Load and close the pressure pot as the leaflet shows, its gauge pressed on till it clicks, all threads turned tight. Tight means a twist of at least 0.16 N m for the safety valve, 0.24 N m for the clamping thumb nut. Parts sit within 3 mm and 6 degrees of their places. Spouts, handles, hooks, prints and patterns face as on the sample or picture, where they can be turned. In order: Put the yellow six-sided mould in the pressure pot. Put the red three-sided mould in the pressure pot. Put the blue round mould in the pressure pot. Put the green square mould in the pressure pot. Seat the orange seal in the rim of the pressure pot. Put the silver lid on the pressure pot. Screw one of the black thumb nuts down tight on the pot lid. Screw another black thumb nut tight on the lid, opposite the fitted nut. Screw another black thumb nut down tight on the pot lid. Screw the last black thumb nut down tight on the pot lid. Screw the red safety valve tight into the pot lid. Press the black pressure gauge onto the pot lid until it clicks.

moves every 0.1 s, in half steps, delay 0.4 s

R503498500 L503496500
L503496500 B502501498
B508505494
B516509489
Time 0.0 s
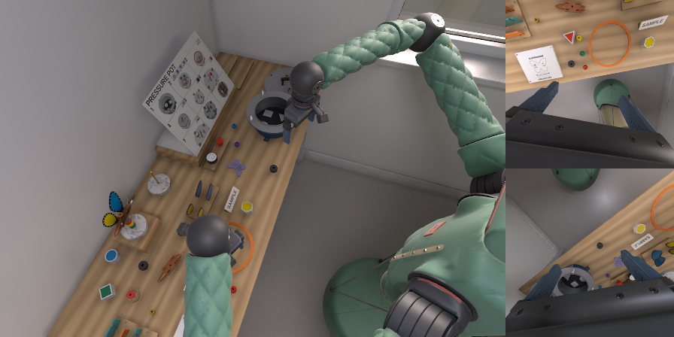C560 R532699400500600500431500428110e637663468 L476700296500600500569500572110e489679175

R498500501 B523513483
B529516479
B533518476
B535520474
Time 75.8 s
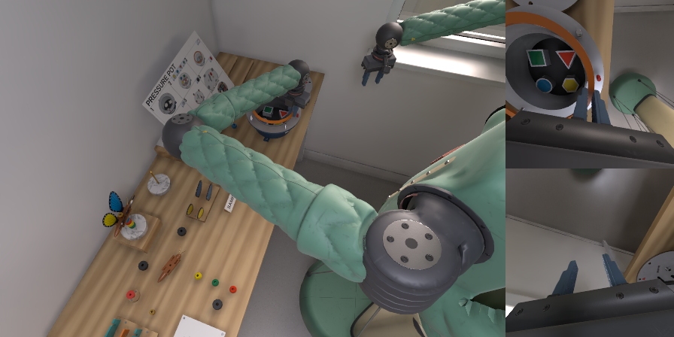C560 R614731483500600500402500481047e732632461 L533743454500600500583500444009e454654360

hold
L500512497
L500528497e516518512
L500532497e516518512
L500524497
L500516497
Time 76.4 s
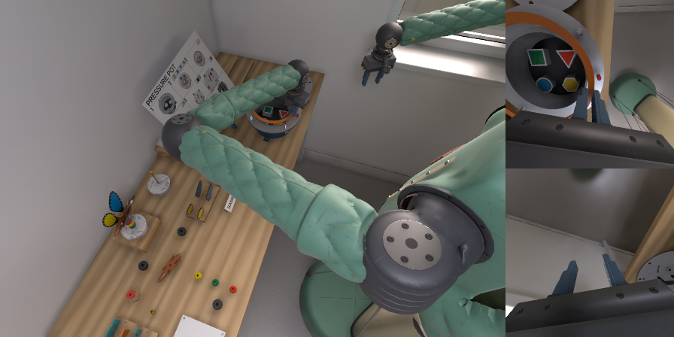C560 R614731483500600500402500481047e732632461 L533744454500600500583500444009e455655360

L500510497
hold
hold
hold
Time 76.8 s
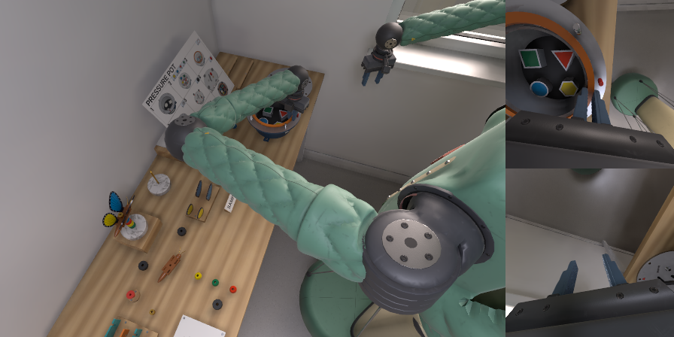C560 R614731483500600500402500481047e731632461 L533750454500600500582500443009e456657361

L500500497500500500510
L500500497500500500509
hold
hold
L499500496
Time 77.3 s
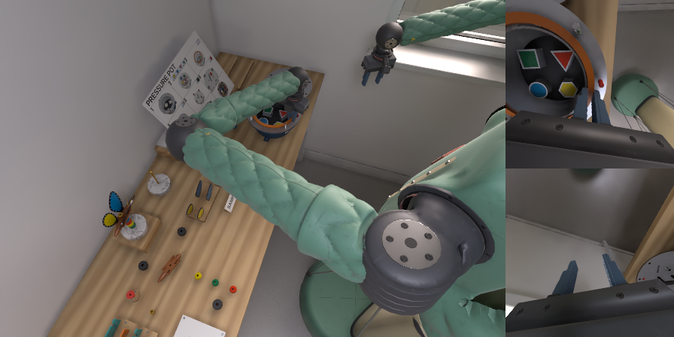C560 R614731483500600500402500481047e731632461 L533751454500600500582500443009e456657361

hold
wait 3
R482498507500508500487 L499482496
R459502519500516500500 L499460496
R430504532500528500500 L494430492
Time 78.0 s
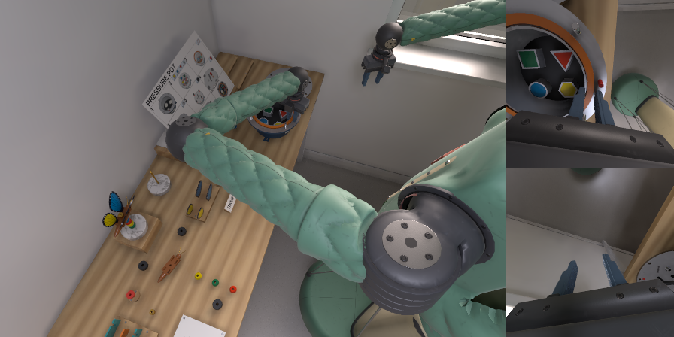C560 R614731483500600500402500481047e731632461 L534751454500600500582500443018e456657361

R409506546500540500500 L487412479e481458490
R392508554500550500500 L468416450e463450467
R388508559501556499500 L452436420
R384508557501564499500e372514552 L439460402
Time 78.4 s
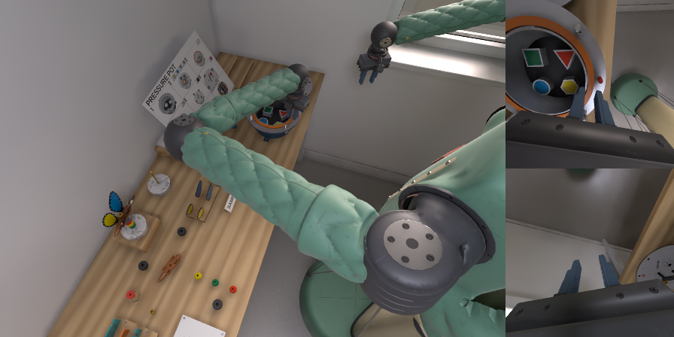C560 R606732487500600500400499492034e723633466 L533743454500600500583500444018e454654360

R385508556501570501500e368516545 L434478395
R385508559501572501500 L433492394
R384512563501576501500 L431498390
R384512563501578501500 L431500390e456494396
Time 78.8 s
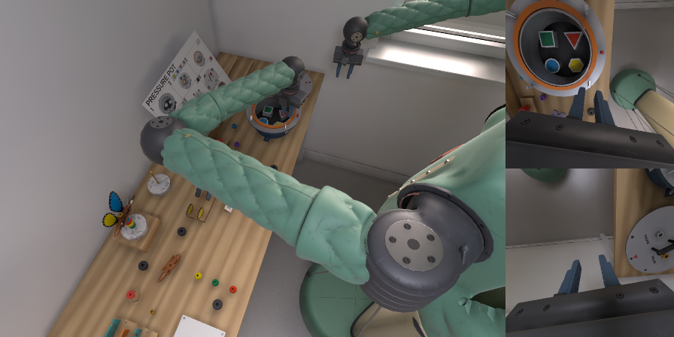C560 R583735500500600499406501533034e700636477 L524730440500600501582500443018e443644346

R385514562501576501500 L431498392e458490390
R388524559500572500500 L433496394e464492388
R398540554501566499500 L433498394e470492385
R422556541503556500500 L431498392e477490383
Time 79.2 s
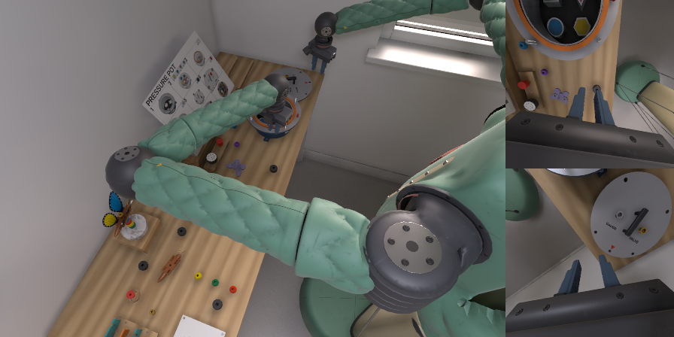C560 R558738513500600499436500577034e675640483 L509729418500600501582500443018e431642323

R452564526503542500500 L433496397e482492380
R479562513501524501500 L434496392e488490374
R496546504 L434498392e495492373
R503528500 L433498394e502490374
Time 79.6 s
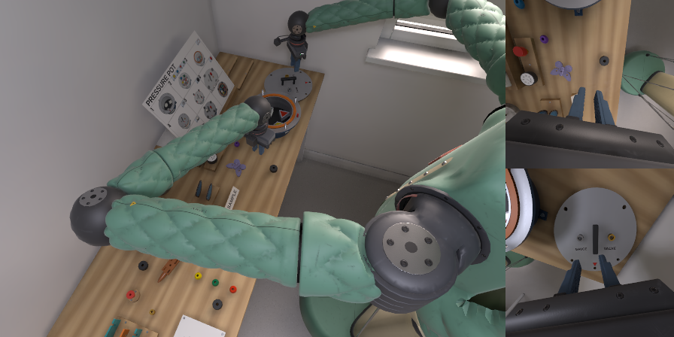C560 R537746525500600499480501598034e650647484 L495729396500600501582500443018e424639297

R506512500 L436498399e508488380
R503504500 L448500416
L456502430
L469504448
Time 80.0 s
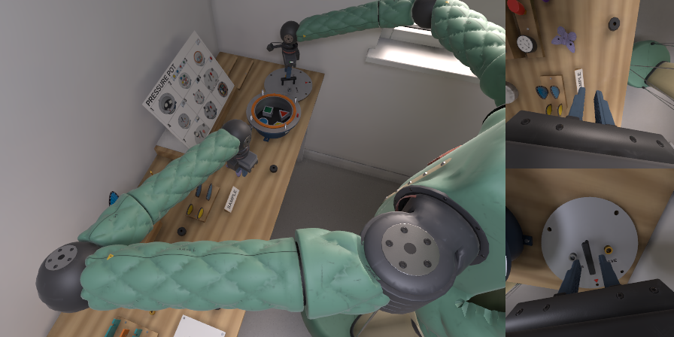C560 R533757527500600499490501600034e644653483 L480729373500600501582500443018e422636266

L480502466
L490502482
L496500490
R504496499
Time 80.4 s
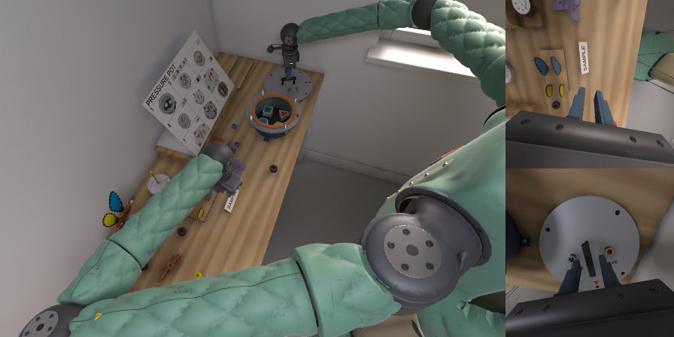C560 R533758527500600500490500599034e643653483 L470730358500600501582500443018e425635246

hold
L503498500
hold
hold
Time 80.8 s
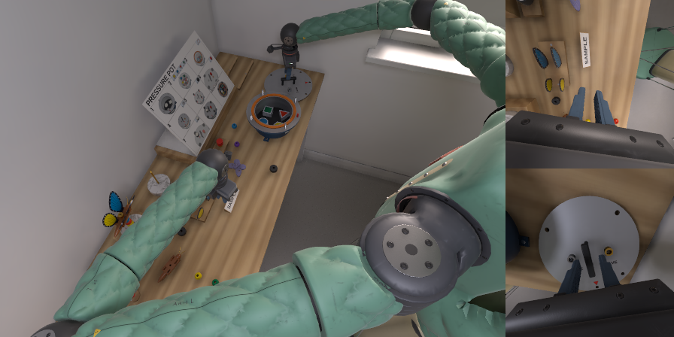C560 R534758527500600500490500599034e643653483 L468731355500600500582500443018e426635242

hold
L504496501
R504496499 L507496504
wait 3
R508504497
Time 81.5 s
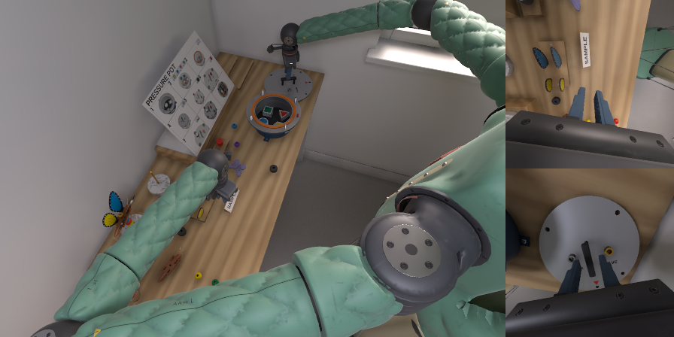C560 R534757526500600500490500599034e644653483 L469731355500600500582500443018e426635243

R513512493
R511520494
R506522497
R503522500
R503520500
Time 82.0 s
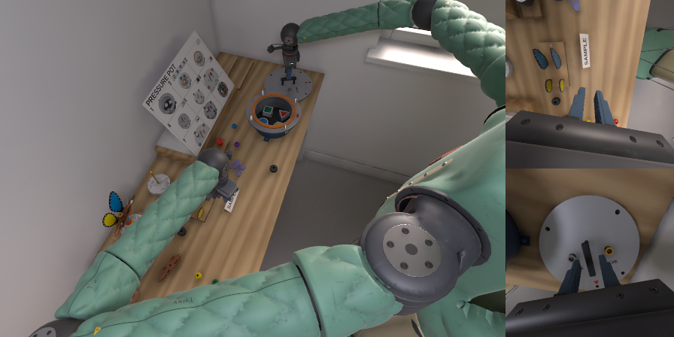C560 R534758526500600500490500599034e645654483 L469731356500600500582500443018e426635243

hold
R503502500 L504498499
hold
R501498499500502500466
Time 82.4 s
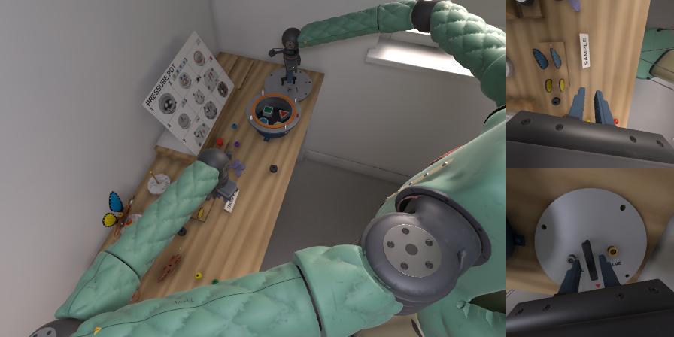C560 R535763526500600500490500599034e644657482 L469731356500600500582500443018e426635243

hold
hold
R504496499
hold
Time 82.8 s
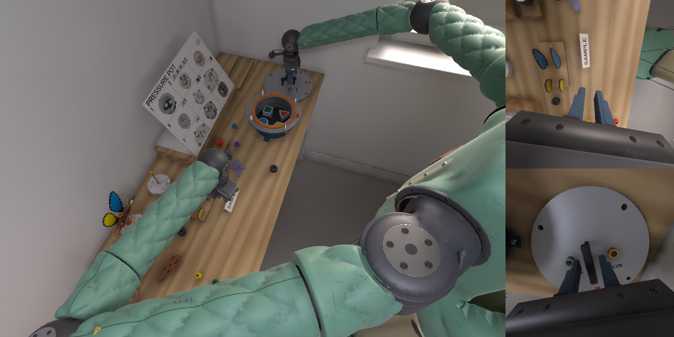C560 R535765526500600500490500599034e643657482 L469731356500600500582500443018e426635243

hold
hold
hold
R503478500
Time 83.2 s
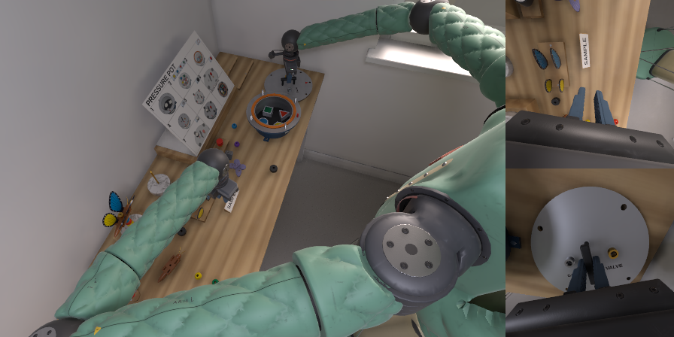C560 R535765526500600500491500600014e643657482 L469731356500600500582500443018e426635243

R503456500
R501422501
R503396497501502501500
R498380493501508501500e504450510
R495384485500514500500e502452507
R489390468500516500500e497458506
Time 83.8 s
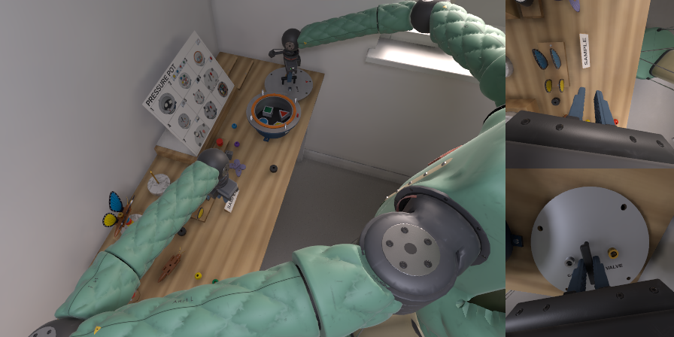C560 R535760526500600499491501600014e646653483 L469731356500600500582500443018e426635243

R482408449501518501500e490466504
R472432426501520501500e484478502
R470462410500520500500e472492501
R466480397499520501500e465504499
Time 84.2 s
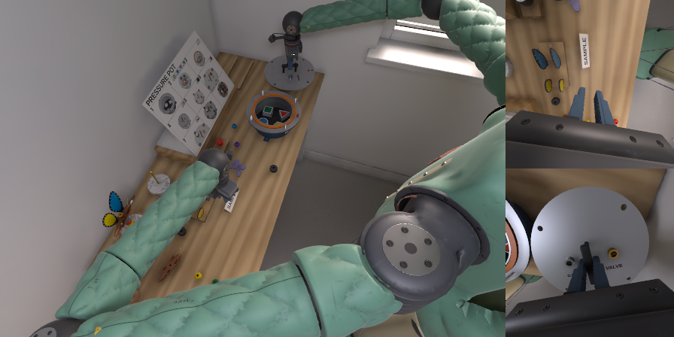C560 R535738524500600500498500600014e651642485 L469731355500600500582500443018e426635243

R466488397499518501500e466506498
R467492396500516500500e455504498
R467492399500514500500 Le496500518
R467492396500514500500
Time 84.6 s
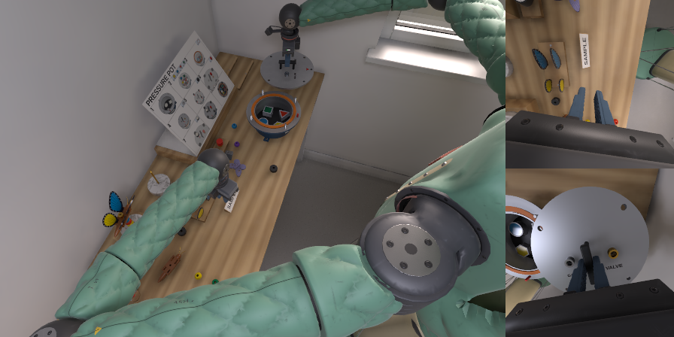C560 R529728507500600500513500599014e650638485 L469731356500600500582500443018e426635243

R467490402499514501500
R471494409499510501500
R477498425500508500500
R486508454
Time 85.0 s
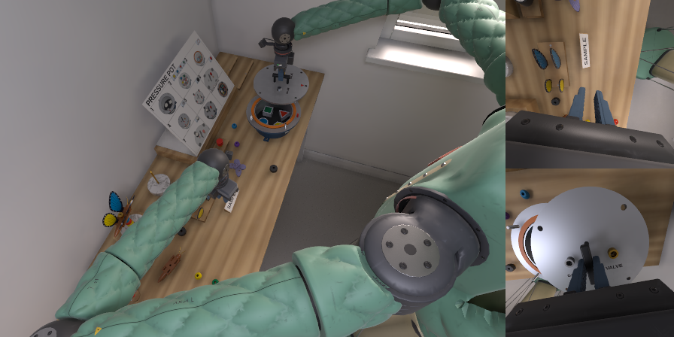C560 R521728486500600500526500597014e643638485 L469731356500600500582500443018e426635243

R495516479
R501514496
R503504500
R503496500
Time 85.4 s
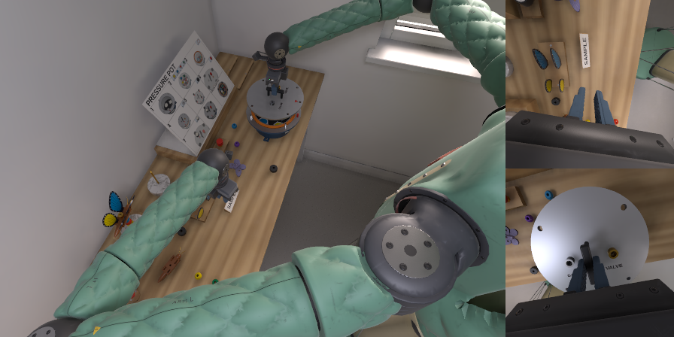C560 R515729468500600500533500594014e636640484 L469731356500600500582500443018e426635244

hold
hold
hold
hold
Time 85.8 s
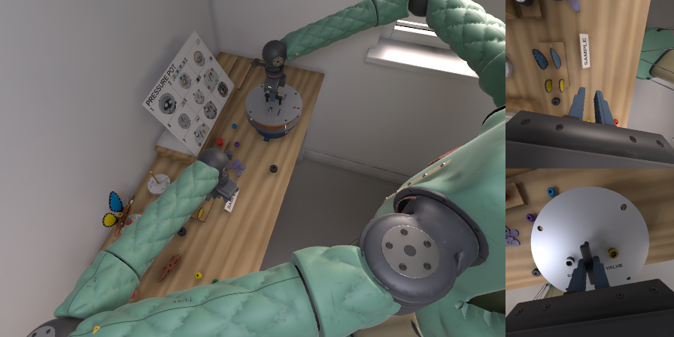C560 R514733467500600500533500594014e636642484 L469731356500600500582500443018e426635244

hold
hold
R504492499
R504496499
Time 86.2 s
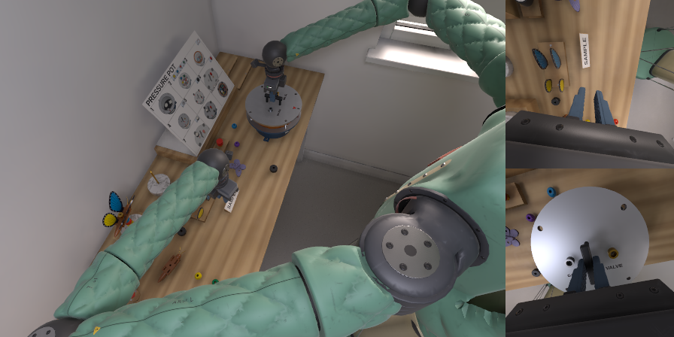C560 R514733467500600500533500594014e635642484 L469731356500600500582500443018e426635243

R504500499
R503502500
R503502500499500501500
R504504499
R504504499
R504502499
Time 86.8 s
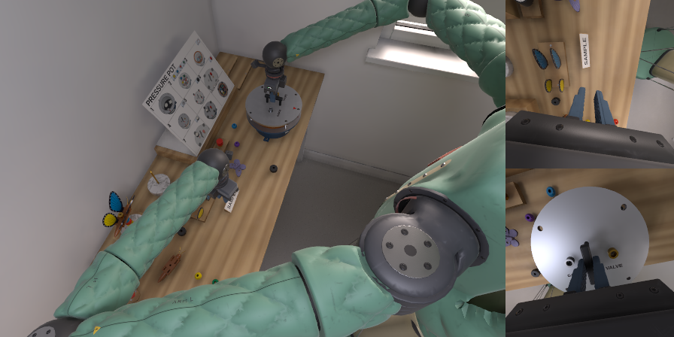C560 R514734467500600500533500594014e636643484 L469731356500600500582500443018e426635243

R503502500
R503504500
R501502499
R503502497
